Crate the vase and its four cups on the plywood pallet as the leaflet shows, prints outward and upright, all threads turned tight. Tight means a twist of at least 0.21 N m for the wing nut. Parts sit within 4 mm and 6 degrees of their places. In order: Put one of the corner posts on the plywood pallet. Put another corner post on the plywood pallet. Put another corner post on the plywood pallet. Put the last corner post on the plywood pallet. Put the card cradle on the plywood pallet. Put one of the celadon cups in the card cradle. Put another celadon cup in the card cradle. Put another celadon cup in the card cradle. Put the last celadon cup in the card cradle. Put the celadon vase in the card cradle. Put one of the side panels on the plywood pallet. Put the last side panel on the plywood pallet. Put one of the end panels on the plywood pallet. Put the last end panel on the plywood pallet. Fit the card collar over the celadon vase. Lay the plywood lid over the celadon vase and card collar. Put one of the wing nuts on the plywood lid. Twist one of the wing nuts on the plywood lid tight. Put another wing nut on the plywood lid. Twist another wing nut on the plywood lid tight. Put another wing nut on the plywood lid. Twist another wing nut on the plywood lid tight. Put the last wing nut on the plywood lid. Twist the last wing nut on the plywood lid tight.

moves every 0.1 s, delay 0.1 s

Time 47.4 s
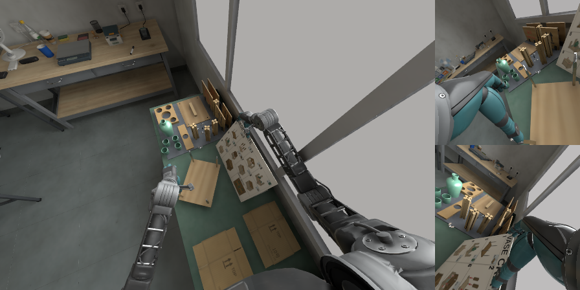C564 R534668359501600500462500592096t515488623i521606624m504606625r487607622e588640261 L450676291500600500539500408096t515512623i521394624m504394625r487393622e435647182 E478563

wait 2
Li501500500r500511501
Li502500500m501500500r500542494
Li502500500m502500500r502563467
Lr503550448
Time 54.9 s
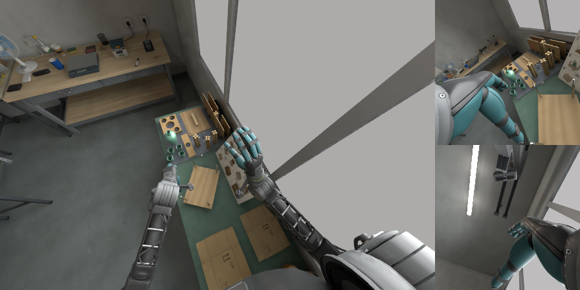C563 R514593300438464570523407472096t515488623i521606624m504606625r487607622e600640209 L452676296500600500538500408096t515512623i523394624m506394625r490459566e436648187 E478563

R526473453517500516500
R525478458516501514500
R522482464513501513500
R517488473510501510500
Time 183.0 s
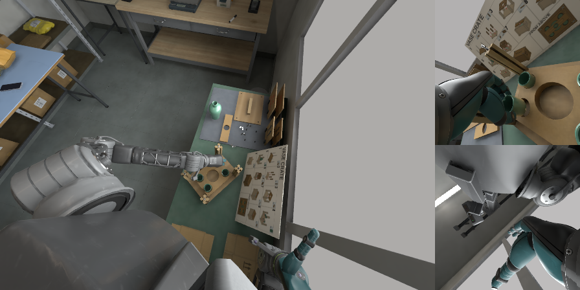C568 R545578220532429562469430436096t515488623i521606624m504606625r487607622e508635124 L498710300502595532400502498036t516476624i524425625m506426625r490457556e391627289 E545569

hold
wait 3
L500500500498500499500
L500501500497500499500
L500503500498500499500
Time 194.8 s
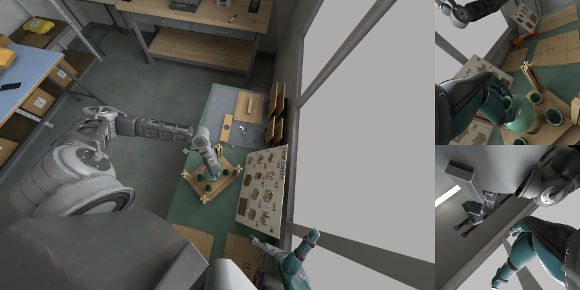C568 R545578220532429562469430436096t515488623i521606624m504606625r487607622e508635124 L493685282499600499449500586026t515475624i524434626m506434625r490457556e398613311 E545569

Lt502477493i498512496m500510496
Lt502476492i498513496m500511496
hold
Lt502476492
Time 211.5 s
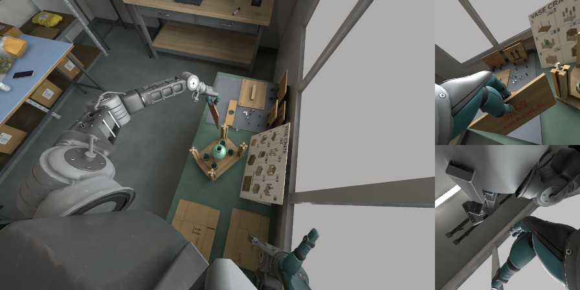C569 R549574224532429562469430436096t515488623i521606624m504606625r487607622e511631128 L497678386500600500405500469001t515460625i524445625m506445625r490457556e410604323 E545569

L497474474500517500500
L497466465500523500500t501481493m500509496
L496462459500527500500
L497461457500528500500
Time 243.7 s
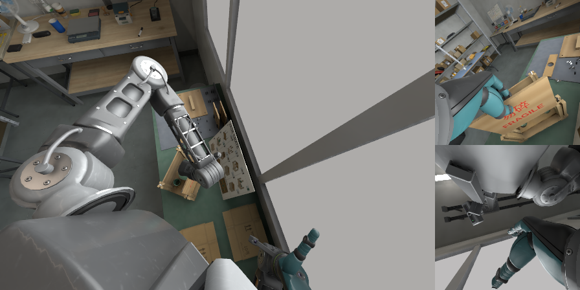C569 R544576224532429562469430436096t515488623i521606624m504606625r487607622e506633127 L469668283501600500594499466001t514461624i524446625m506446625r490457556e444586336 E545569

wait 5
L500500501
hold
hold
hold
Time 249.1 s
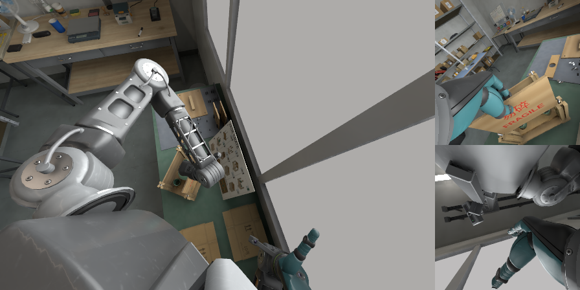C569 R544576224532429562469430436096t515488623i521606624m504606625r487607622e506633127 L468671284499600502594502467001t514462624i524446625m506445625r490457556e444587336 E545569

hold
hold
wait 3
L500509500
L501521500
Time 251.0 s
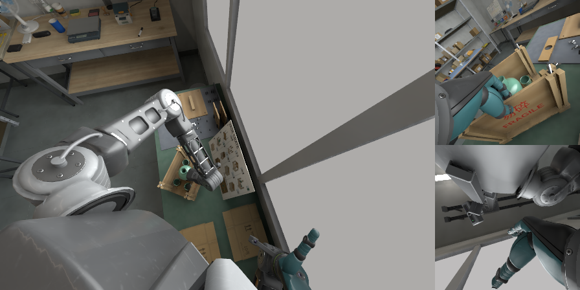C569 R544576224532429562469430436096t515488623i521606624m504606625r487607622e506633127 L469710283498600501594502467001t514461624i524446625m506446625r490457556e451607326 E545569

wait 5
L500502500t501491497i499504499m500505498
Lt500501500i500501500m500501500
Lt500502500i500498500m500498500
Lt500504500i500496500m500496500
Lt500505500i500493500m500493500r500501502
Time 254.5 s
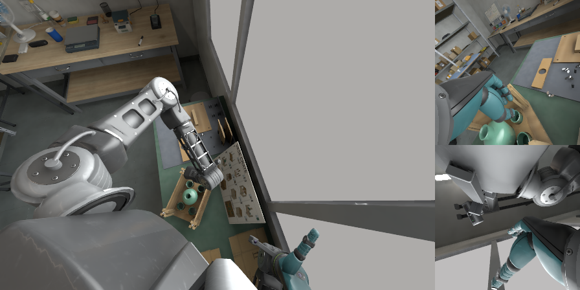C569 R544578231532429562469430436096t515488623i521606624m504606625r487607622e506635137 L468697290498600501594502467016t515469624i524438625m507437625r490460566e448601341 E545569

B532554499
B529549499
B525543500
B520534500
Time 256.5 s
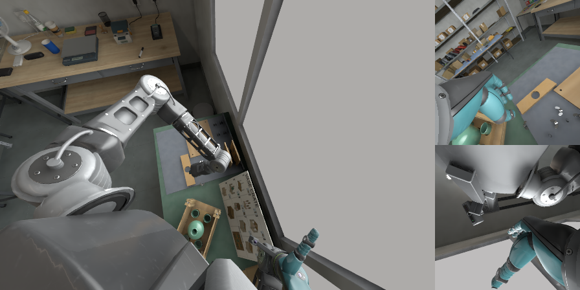C569 R543578226532429562469430436096t515488623i521606624m504606625r487607622e506635129 L475697291498600500596502526022t515472624i524435625m507434625r490460566e439600334 E545569

L515499512500466500500e486497502
L515499512500466500500
L514500512500466499500
L514501511500466499500
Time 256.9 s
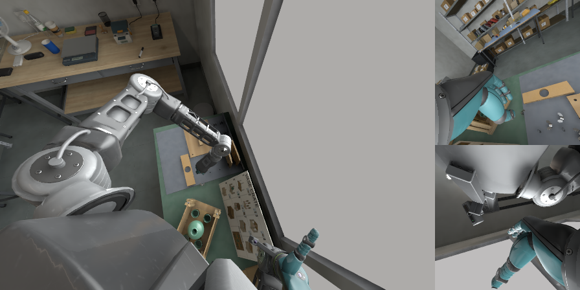C569 R543578226532429562469430436096t515488623i521606624m504606625r487607622e506635129 L482697296498600499572502569022t515472624i524435625m507434625r490460566e433600335 E545569

L514500511500467500500
L515500512500467500500
L514500512500466500500e484497500
L514500512500466499500e483496500
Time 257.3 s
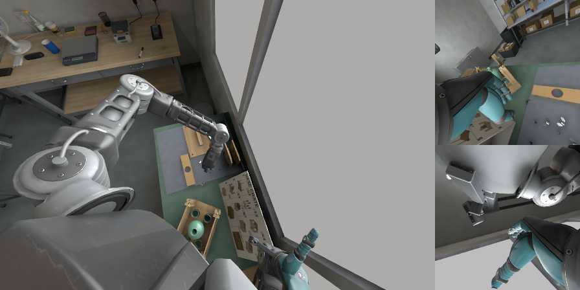C569 R543578226532429562469430436096t515488623i521606624m504606625r487607622e506635129 L487697301499600499532502595022t515472624i524435625m507434625r490460566e426600334 E545569

L514500512500466499500e483498499
L514501511500466500500e482499498
L514501511500466500500e484498498
L514501512500467500500e485498498
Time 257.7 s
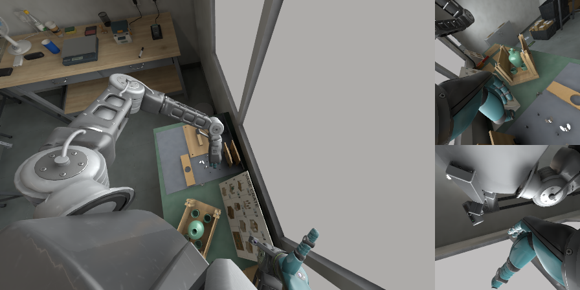C569 R543578226532429562469430436096t515488623i521606624m504606625r487607622e506635129 L493697305499600499483501599022t515472624i524435625m507434625r490460566e420599334 E545569

L514501512500467499500e485497498
L514501511500466499500e487496499
L514501511500466500500
L514502511500466500500
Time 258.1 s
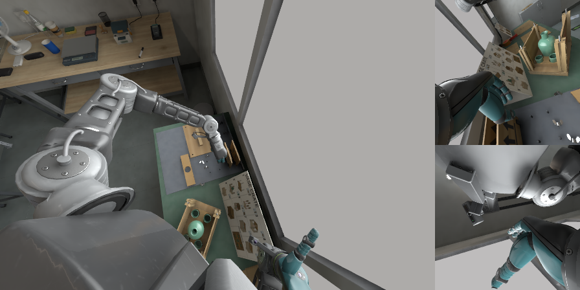C569 R543578226532429562469430436096t515488623i521606624m504606625r487607622e506635129 L499698310500600499439501579022t515472624i524435625m507434625r490460566e415597333 E545569

L514502511500467500500
L512503510500469500500
L512502509500471500500e499499500
L512502508500473500500e494509495
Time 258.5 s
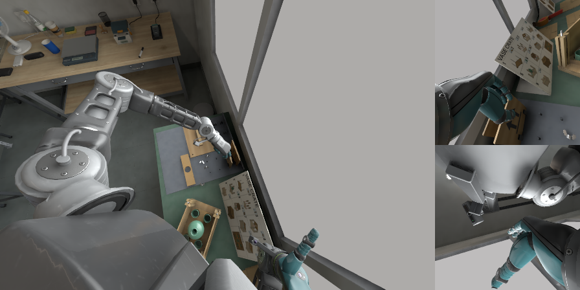C569 R543578226532429562469430436096t515488623i521606624m504606625r487607622e506635129 L504699314500600499413500549022t515472624i524435625m507434625r490460566e413596334 E545569

L512502507500473500500e487522487
L512504509500471500500e486530481
L513505510500468500500e488533478
L513508512500468500500e493535476
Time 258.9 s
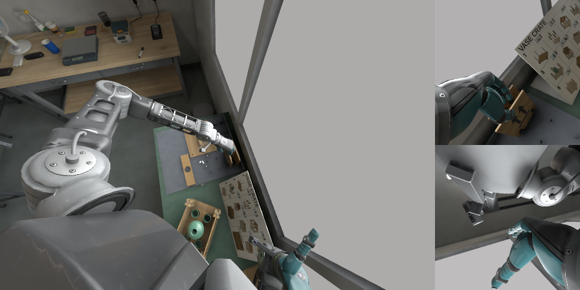C569 R543578226532429562469430436096t515488623i521606624m504606625r487607622e506635129 L510700318500600499400500506022t515472624i524435625m507434625r490460566e409606327 E545569

L511510511501471500500
L507512508501479500500
L505512504501488500500
L502508502
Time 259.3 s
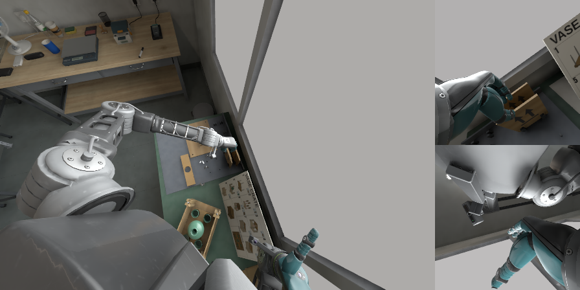C569 R543578226532429562469430436096t515488623i521606624m504606625r487607622e506635129 L514704321501600499404500471022t515472624i524435625m507434625r490460566e409617320 E545569

hold
hold
L499501500
hold
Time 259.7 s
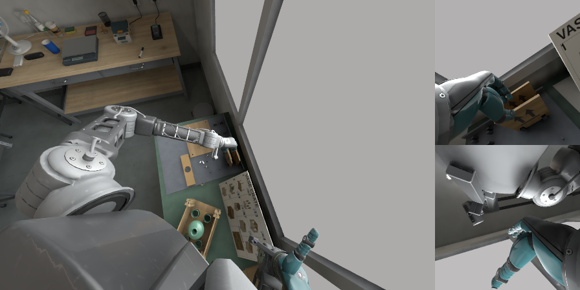C569 R543578226532429562469430436096t515488623i521606624m504606625r487607622e506635129 L514706322501600500405501469022t515472624i524435625m507434625r490460566e409618319 E545569

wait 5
L501500499
hold
hold
hold
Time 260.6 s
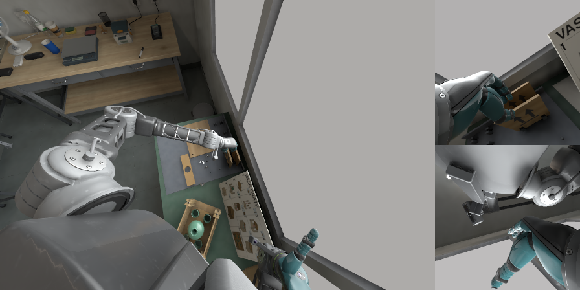C569 R543578226532429562469430436096t515488623i521606624m504606625r487607622e506635129 L515706322501600500405501469022t515472624i524435625m507434625r490460566e409618319 E545569

L500507499
L501515498
L501520498
L501521499
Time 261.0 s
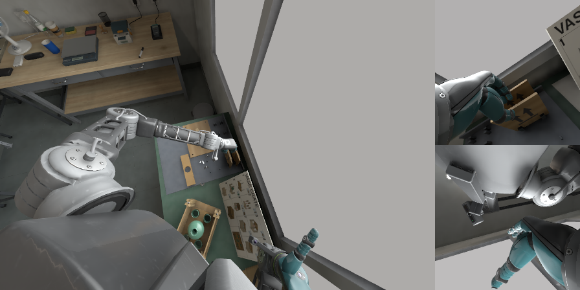C569 R543578226532429562469430436096t515488623i521606624m504606625r487607622e506635129 L515711321500600500405500469022t515472624i524435625m507434625r490460566e411621318 E545569

L500519500
L500515499
L500508500
hold
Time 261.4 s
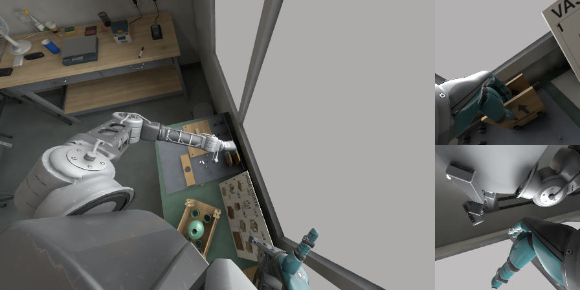C569 R543578226532429562469430436096t515488623i521606624m504606625r487607622e506635129 L515717321500600500405500469022t515472624i524435625m507434625r490460566e412623316 E545569

hold
Lt500495500i500504500m500505500
hold
Lt500495500i500505500m500505500
Lt500496500i500505500m500505500
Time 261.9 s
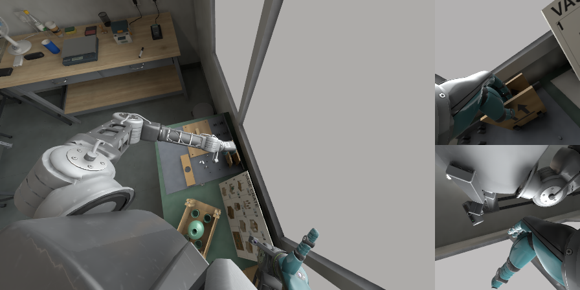C569 R543578226532429562469430436096t515488623i521606624m504606625r487607622e506635129 L515717321501600500405500469016t515468624i524438625m507438625r490460566e413623316 E545569

Lt500496500i500505500m500505500
Lt500496500i500505500m500505500
Lt500496500i500505500m500506500
Li500505500m500506500
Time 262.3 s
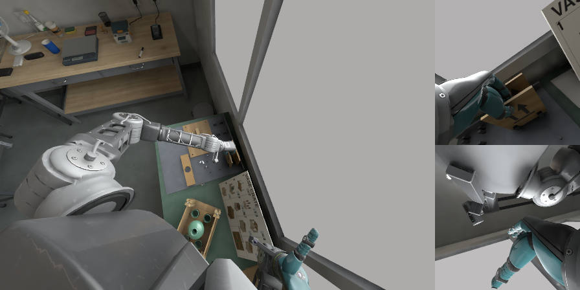C569 R543578226532429562469430436096t515488623i521606624m504606625r487607622e506635129 L515717321501600500405500469005t515464625i524444626m507444626r490460566e413623316 E545569

Lt500498499i499502499m500502499
Lt501490496i499503498m499503497r500500499
Lt502483494i498505498m499506496r500500497
Lt502480492i498508497m499509495
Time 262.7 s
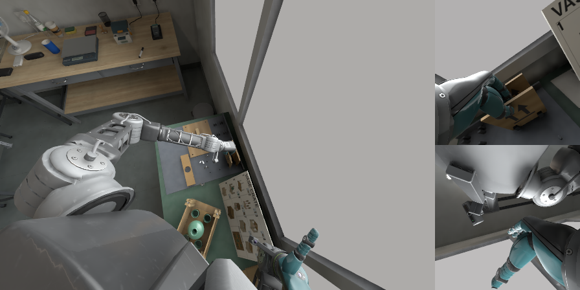C569 R543578226532429562469430436096t515488623i521606624m504606625r487607622e506635129 L515717321500600500405500469002t515463624i524446625m506446625r490460565e413623316 E545569

Lt502482493r500500497
Lr500500497
hold
Lr500500497
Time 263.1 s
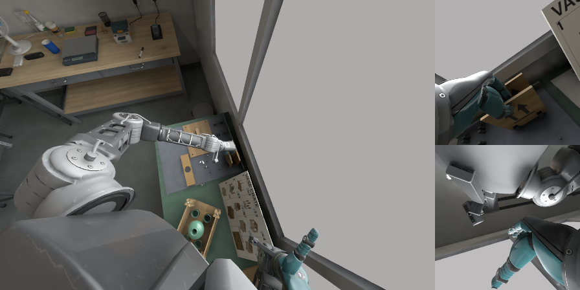C569 R543578226532429562469430436096t515488623i521606624m504606625r487607622e506635129 L515717321501600500405500469001t515462624i524446625m506446625r490460561e413623316 E545569

hold
L500498500r500499497
L500491500
L500480500
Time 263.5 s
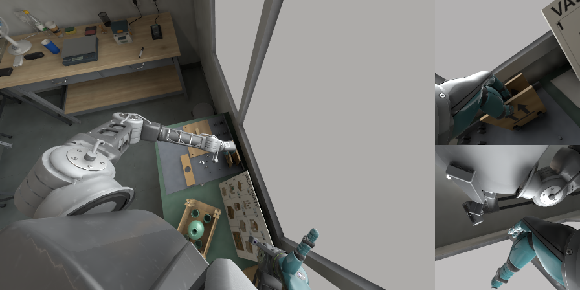C569 R543578226532429562469430436096t515488623i521606624m504606625r487607622e506635129 L515716321501600500405500469001t515462624i524446625m506446625r490459558e412623316 E545569

L500464501r500499499
L500450501
L500440501e487472518
L500437500t501483494r500499499
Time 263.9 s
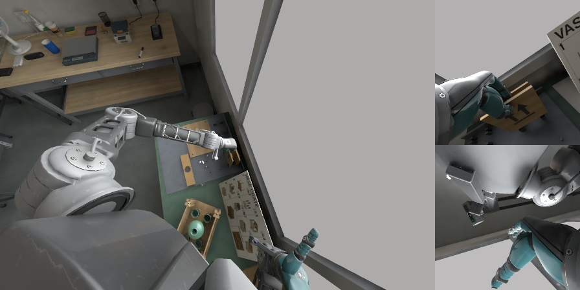C569 R543578226532429562469430436096t515488623i521606624m504606625r487607622e506635129 L515700321501600500405501469001t515462624i524446625m506446625r490458557e407615321 E545569

L499436500499500501500
L500437499
L500441500
L500447500
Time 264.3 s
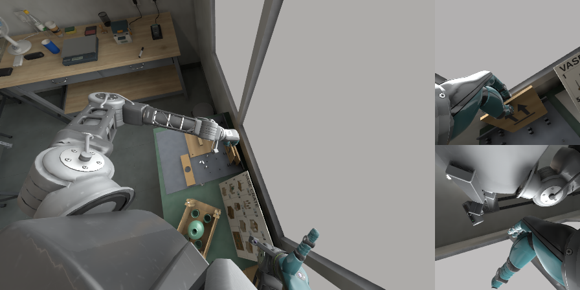C569 R543578226532429562469430436096t515488623i521606624m504606625r487607622e506635129 L515674321500600500405500469001t515462624i524446625m506446625r490457556e403604326 E545569

L500461500
L500475500
L500488500
hold
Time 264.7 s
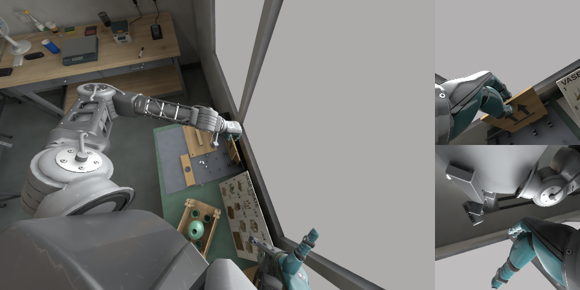C569 R543578226532429562469430436096t515488623i521606624m504606625r487607622e506635129 L515659321500600499405500469001t515462624i524446625m506446625r490457556e402599328 E545569

hold
hold
B499498502
B496494506
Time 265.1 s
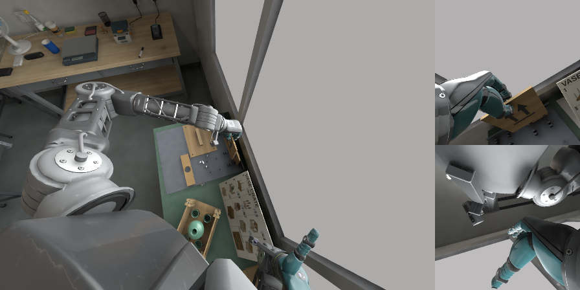C569 R543578226532429562469430436096t515488623i521606624m504606625r487607622e506635129 L515659321500600499405500469001t515462624i524446625m506446625r490457556e402599328 E545569

B493488513
B489480520
B484474527
B479468533
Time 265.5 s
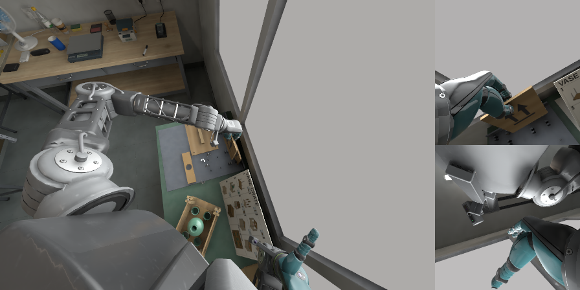C568 R548580223530428563470430435096t515488623i521606624m504606625r487607622e514637124 L517660318500600499406500467001t515462624i524446625m506446625r490457556e403601319 E545569

B476462539
B471457545
B466454550
B461451554
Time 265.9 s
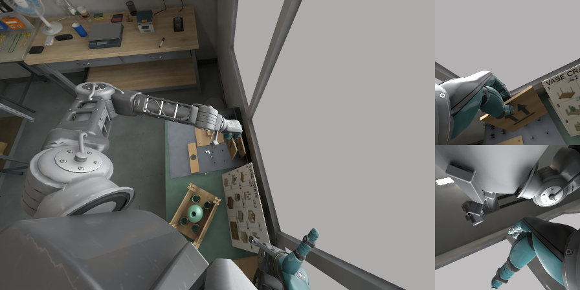C568 R546575220531428562470430435096t515488623i521606624m504606625r487607622e509632123 L516656316500600499405500468001t515462624i524446625m506446625r490457556e403596321 E545569

B457449557
B452448559
B448449561
B445450563
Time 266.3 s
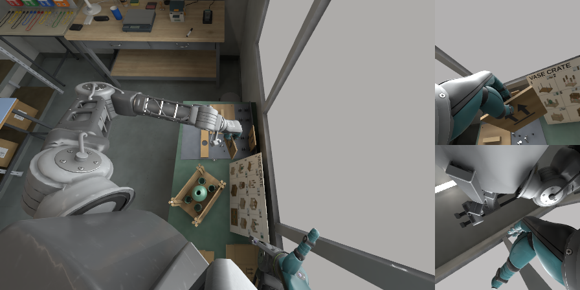C568 R544577222529428563472430434096t515488623i521606624m504606625r487607622e513634121 L512657316500600499406500465001t515462624i524446625m506446625r490457556e396598312 E545569

B443452564
B441455563
B441459561
B442463559
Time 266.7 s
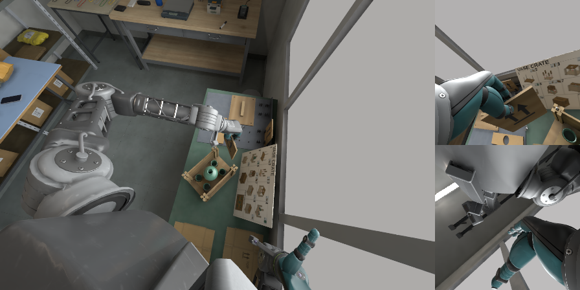C569 R539576221531428563470430435096t515488623i521606624m504606625r487607622e504634123 L508657316500600499406500467001t515462624i524446625m506446625r490457556e395597320 E545569

B443468556
B446473553
B450477548
B455481543
